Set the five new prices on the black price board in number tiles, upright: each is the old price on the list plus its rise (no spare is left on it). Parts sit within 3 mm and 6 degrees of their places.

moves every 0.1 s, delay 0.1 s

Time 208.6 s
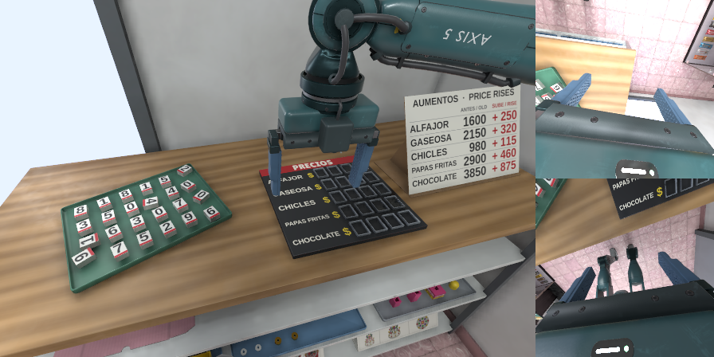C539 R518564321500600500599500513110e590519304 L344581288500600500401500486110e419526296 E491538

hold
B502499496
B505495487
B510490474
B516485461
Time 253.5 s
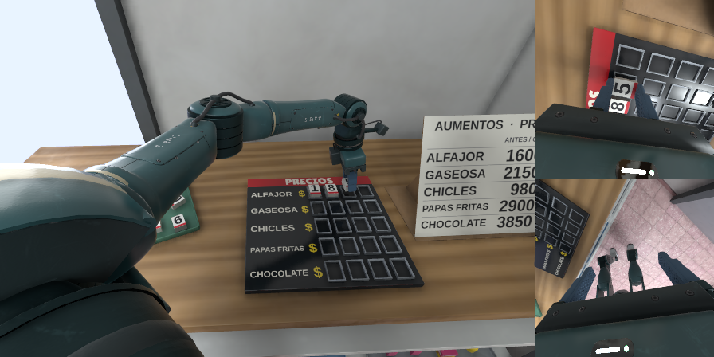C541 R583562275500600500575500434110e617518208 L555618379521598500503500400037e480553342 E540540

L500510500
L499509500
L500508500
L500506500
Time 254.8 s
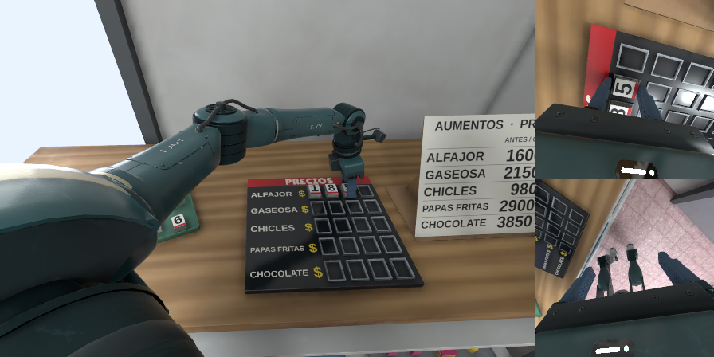C541 R583563275500600500575500434110e617518208 L556623379521598501503500400046e481556341 E540540

L500491500
L500485500
L499483500
L492485501500499500500
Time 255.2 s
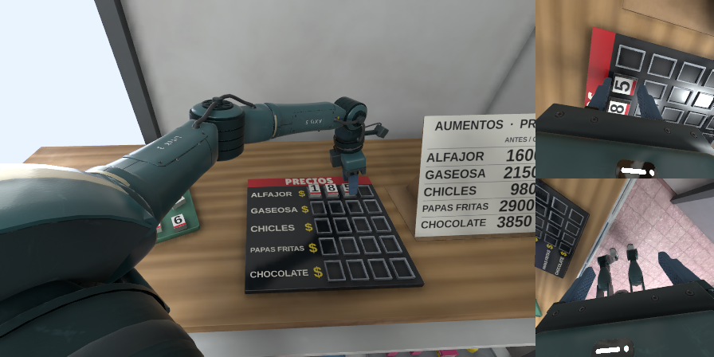C541 R583562275500600500575500434110e617518208 L556618379521598501503500400046e480554341 E540540

L483489501500497499506
L467491502500495498500
L452491502500493498500
L443492503500492498500
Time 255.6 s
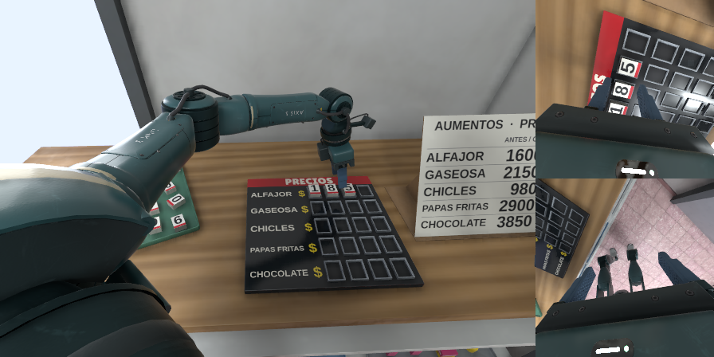C541 R583563275500600500575500434110e617518208 L545613379523597502509500400046e470551344 E540540

L440493503500491498500
L438496503500491498500
L438497503500491498500
L438499503500491498500
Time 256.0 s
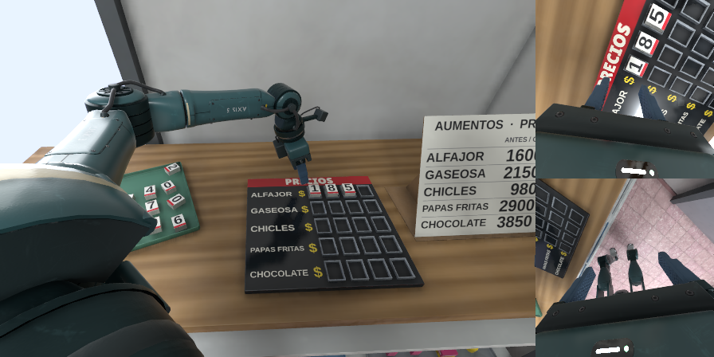C541 R583563275500600500575500434110e617518208 L519611381525597506523500403052e442549343 E540540

L438500503500491498500
L439500503500491497500
L438500503500491498500
L438500503501491498500
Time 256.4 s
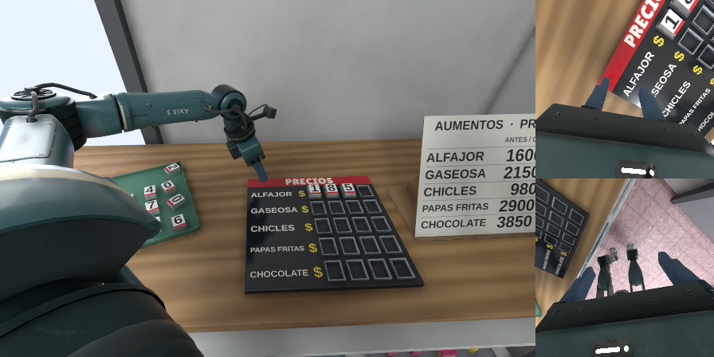C541 R583563275500600500575500434110e617518208 L491610382528595511536500407052e419547334 E540540

L438500503501491498500
L438500503501491498500
L438501503501491498500
L438504503501491498500
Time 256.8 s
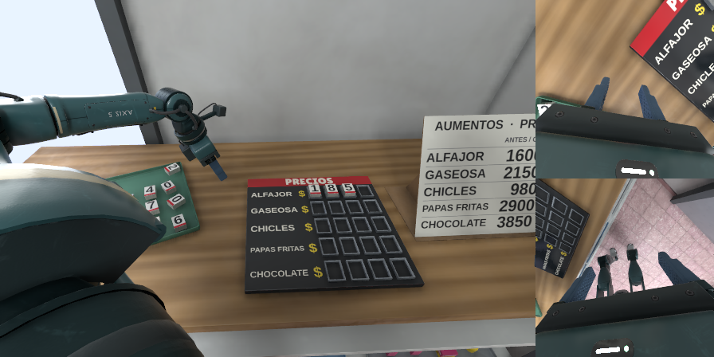C541 R583563275500600500575500434110e617518208 L464610384529594516549500413052e402542321 E540540

L439506503501491499500e480493474
L444507503501492499500
L452507503501493498500
L465509502501495499500
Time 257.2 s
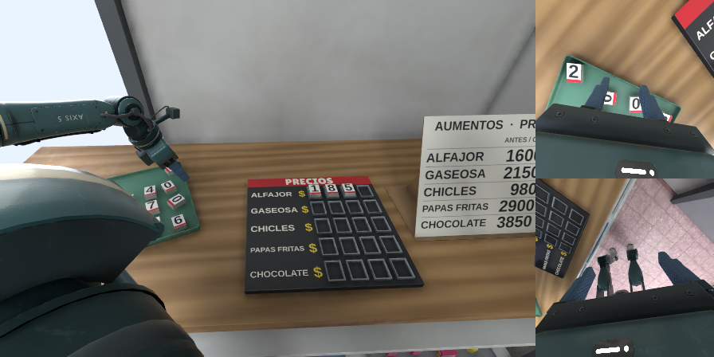C541 R583563275500600501575500434110e617518208 L439613385530593522559500420052e394539310 E540540

L479508501501497500500
L490505500
hold
hold
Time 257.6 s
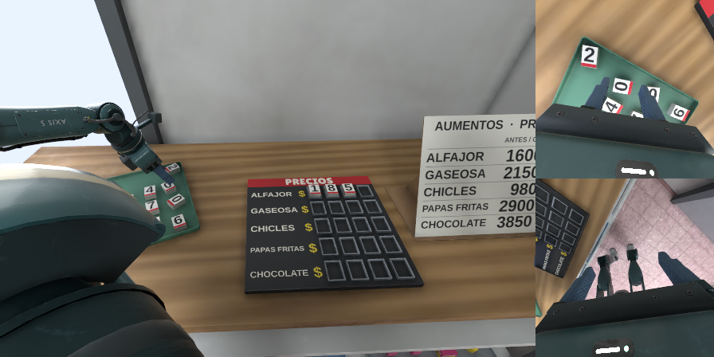C541 R583563275500600500575500434110e617518208 L431615386529593524563500422052e392538307 E540540

hold
hold
hold
L501500501
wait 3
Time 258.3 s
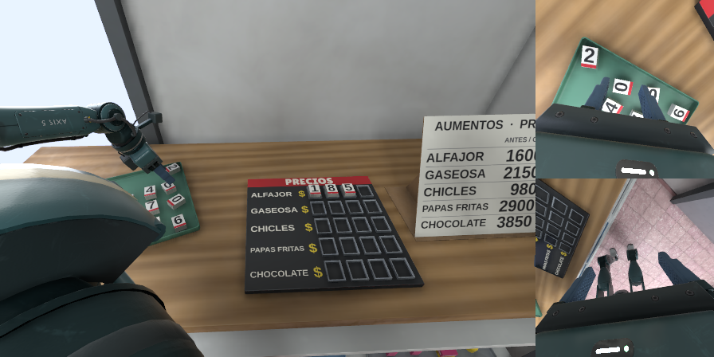C541 R583563275500600500575500434110e617518208 L431615386529593524563500422052e392538307 E540540

L500505499500499500500
L499511498
L499515499
L499516500
